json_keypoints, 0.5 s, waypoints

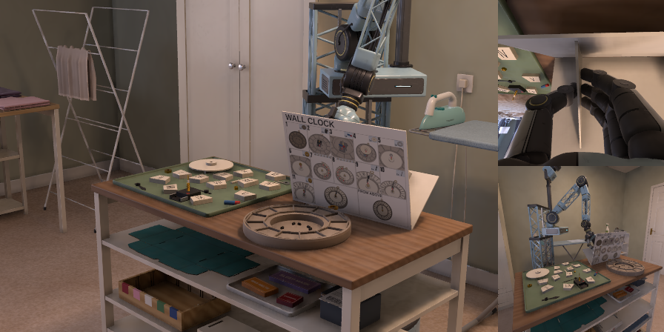R 556 -195 140, 36 -43 -83, 77 64 1, 0, tips 0 -13 175, 30 6 177, 0 8 178, -30 10 178. Base. Camera 2711 -592 708, -96 7 -26, 7 100 0
{"arm": {"points": [512.9, -143.8, 239.9, 548.6, -201.3, 140.3, 564.0, -188.5, 140.4], "thumb": [0.0, -12.6, 175.1], "index": [30.3, 5.6, 176.9], "middle": [0.0, 7.7, 177.8], "ring": [-30.3, 9.6, 177.9]}, "base": [0.0, 0.0, 0.000]}

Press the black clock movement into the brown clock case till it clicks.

{"arm": {"points": [468.5, -89.0, 179.7, 523.8, -171.8, 112.0, 539.6, -158.7, 111.9], "thumb": [0.0, 12.9, 161.1], "index": [30.3, -6.0, 171.7], "middle": [0.0, -6.6, 170.8], "ring": [-30.3, -7.5, 169.6]}}
